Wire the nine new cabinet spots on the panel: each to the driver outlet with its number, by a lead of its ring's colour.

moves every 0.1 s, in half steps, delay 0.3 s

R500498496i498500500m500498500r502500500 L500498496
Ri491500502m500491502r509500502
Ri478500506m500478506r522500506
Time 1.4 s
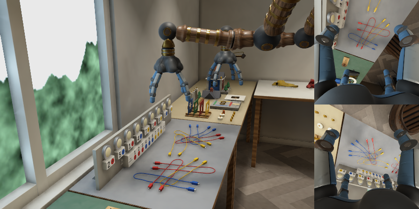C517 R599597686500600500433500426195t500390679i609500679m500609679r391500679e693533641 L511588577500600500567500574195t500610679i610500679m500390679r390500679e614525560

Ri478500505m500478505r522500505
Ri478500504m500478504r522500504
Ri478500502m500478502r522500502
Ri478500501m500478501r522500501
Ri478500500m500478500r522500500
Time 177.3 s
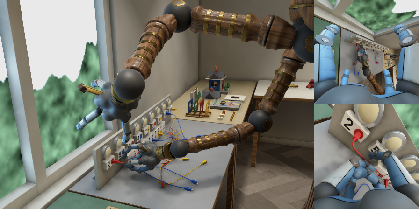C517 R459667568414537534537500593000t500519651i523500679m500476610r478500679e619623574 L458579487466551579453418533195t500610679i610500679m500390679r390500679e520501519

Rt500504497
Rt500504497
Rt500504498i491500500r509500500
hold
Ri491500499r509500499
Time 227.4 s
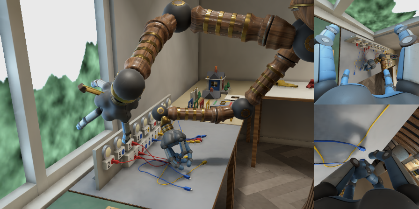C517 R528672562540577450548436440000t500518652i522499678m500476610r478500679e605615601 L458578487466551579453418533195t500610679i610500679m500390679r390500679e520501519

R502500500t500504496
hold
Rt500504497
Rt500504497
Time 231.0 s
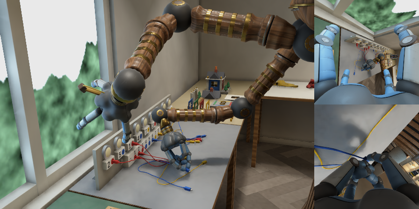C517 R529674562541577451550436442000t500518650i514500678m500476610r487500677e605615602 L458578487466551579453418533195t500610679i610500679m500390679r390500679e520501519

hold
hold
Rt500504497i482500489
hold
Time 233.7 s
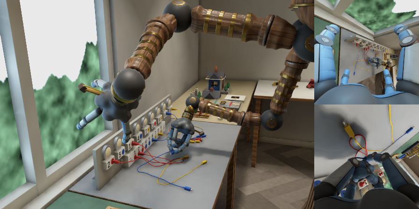C517 R517671604457577452449436443000t500518652i514500677m500476610r487500677e643632600 L458578487466551579453418533195t500610679i610500679m500390679r390500679e520501519

R488498550502558502500
R486498550502558500500
R486500550500558500500
R484500550500558502500
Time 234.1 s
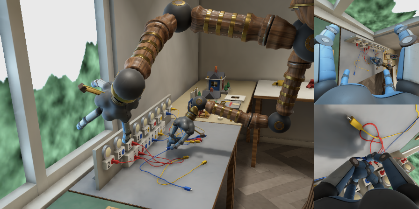C517 R514671617441577476429436471000t500518652i514500677m500476610r487500677e651633597 L458578487466551579453418533195t500610679i610500679m500390679r390500679e520501519

R482498549502558500500
R480502549502556500500
R468516547502546500500
R459532539502532500500
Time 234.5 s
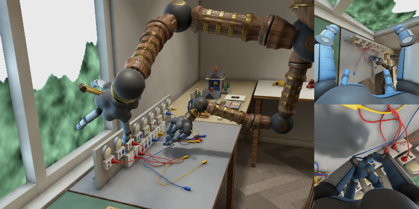C517 R510671629436577503423436505000t500518652i514500677m500476610r487500677e654634595 L458578487466551579453418533195t500610679i610500679m500390679r390500679e520501519

R461530527502518500500
R471520515
R484508505
R494500502
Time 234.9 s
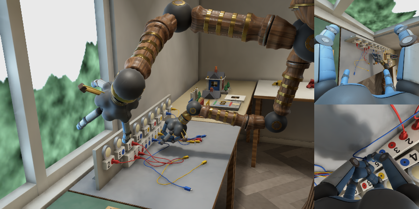C517 R502676640440577523429436528000t500518652i514500677m500476610r487500677e646633596 L458578487466551579453418533195t500610679i610500679m500390679r390500679e520501519

R498498500
hold
hold
R502498502
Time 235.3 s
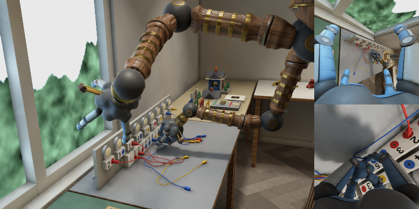C517 R499677641440576524429436528000t500518652i514500677m500476610r487500677e642632597 L458578487466551579453418533195t500610679i610500679m500390679r390500679e520501519

R502498502
hold
R500498500
R494498504
R486498510500502502500
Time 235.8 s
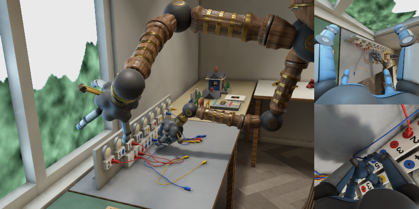C517 R498678641440577524429436528000t500518652i514500677m500476610r487500677e642632598 L458578487466551579453418533195t500610679i610500679m500390679r390500679e520501519

R480498511
R478498511
R480498509
R486498508
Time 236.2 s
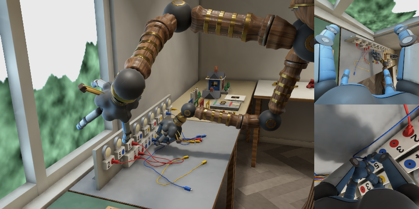C517 R496678642440576524429435529000t500518652i514500677m500476610r487500677e640631598 L458578487466551579453418533195t500610679i610500679m500390679r390500679e520501519

R488496506
R490498506
R490500506
R490500506
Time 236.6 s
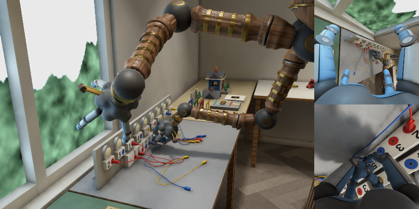C517 R491677644440576524429435529000t500518652i514499677m500476610r487500677e635630600 L458578487466551579453418533195t500610679i610500679m500390679r390500679e520501519

R492500506
hold
hold
Rt500505494i504501499r496501499
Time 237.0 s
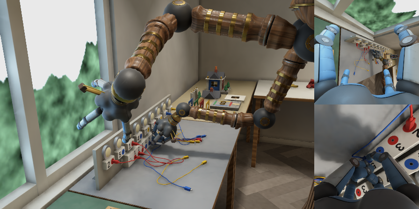C517 R490677645440576524429435529000t500518652i514497677m500476610r487497676e633629600 L458578487466551579453418533195t500610679i610500679m500390679r390500679e520501519

Ri509500500r491500500
Rt500504495r491500500
Ri509500500r491500500
Rt500504496i505502501r493501501
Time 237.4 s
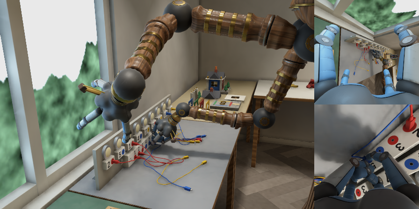C517 R489678645440576524429435529000t500518651i515497676m500476610r486497676e633629600 L458578487466551579453418533195t500610679i610500679m500390679r390500679e520501519

Rt500504497i501502502r498502502
Rt500504498i499502502r501503503
Rt500504498i498501501
Rt500504496i498501500
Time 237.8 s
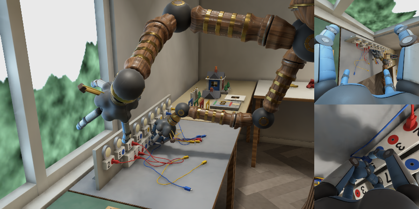C517 R489678645440576524429435529000t500518651i525498677m500476610r476497676e632629601 L458578487466551579453418533195t500610679i610500679m500390679r390500679e520501519

Rt500505493
Ri499501500
Rt500505493
R504498500
R510502496
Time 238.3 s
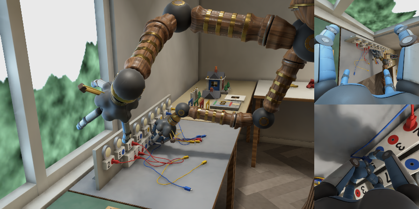C517 R489678645440576525429435529000t500518651i522499678m500476610r477500679e632629601 L458578487466551579453418533195t500610679i610500679m500390679r390500679e520501519

R518506495500498500500t500504496
R520508493t500504497
R520508493t500504497
R514504494500500498500t500504497
Rt500504497
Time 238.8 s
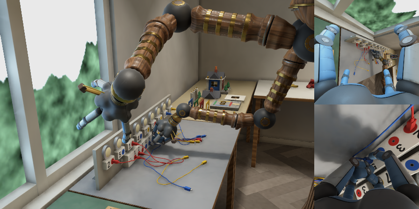C517 R490678644440576524429435528000t500519650i522500679m500476610r477500679e634629600 L458578487466551579453418533195t500610679i610500679m500390679r390500679e520501519

Rt500504497
hold
Rt500505493i491500499r509500499
Ri482500491r518500491
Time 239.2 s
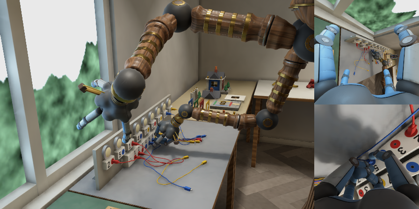C517 R493680643440577524429436528000t500518653i522500679m500476610r477500679e636630599 L458578487466551579453418533195t500610679i610500679m500390679r390500679e520501519

Ri482500489r519500489
Ri482500488r518500488
Ri483500488r517500488
Ri483500488r517500488
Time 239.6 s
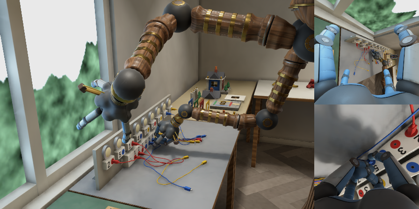C517 R493680643440577524429436528000t500518651i515500677m500476610r485500677e636630599 L458578487466551579453418533195t500610679i610500679m500390679r390500679e520501519

Rt500504497
hold
Rt500504497
Rt500504497
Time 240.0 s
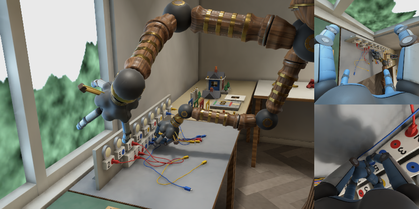C517 R493680643441577524429436528000t500518651i510500673m500476610r490500673e636630599 L458578487466551579453418533195t500610679i610500679m500390679r390500679e520501519

hold
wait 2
R494498504498500502500
R486498508
R480496511
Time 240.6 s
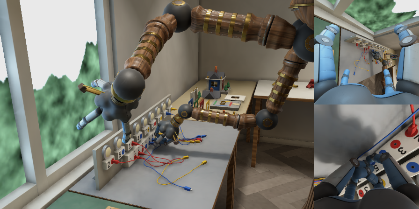C517 R493680643441577524429436528000t500518653i510500673m500476610r490500673e636630599 L458578487466551579453418533195t500610679i610500679m500390679r390500679e520501519

R474496513t500505494
R471494515i484506489r516506489
R472492513i483506489r517506489
R470496513t500504496
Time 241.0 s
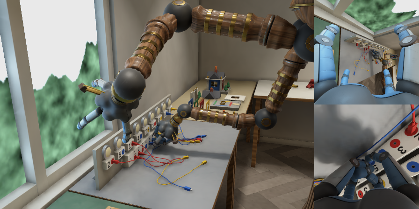C517 R491680644440577523429436529000t500518653i510495673m500476610r490495673e634629600 L458578487466551579453418533195t500610679i610500679m500390679r390500679e520501519

R470500513t500504497
R472504513
R473506515
R473502517
